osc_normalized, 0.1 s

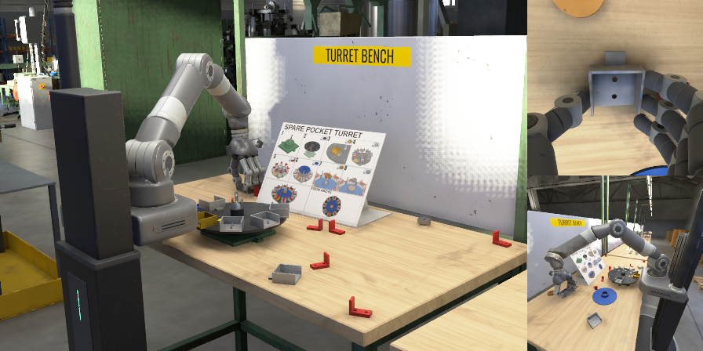R 642 324 890, 0 -12 -99, -2 -99 12, 56, tips 0 -40 176, 30 39 178, 0 40 178, -30 36 177. Base. Camera -743 -1428 1450, 63 74 -23, 76 -65 -3

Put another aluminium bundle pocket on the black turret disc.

[-0.002, -0.006, 0.054, 0.000, 0.002, 0.014, 0.46, 0.000, 0.000, 0.000, 0.000, 0.000, 0.000, 0.000, 0.000, 0.000, 0.000, 0.000, 0.000, 0.000, 0.000, 0.000]
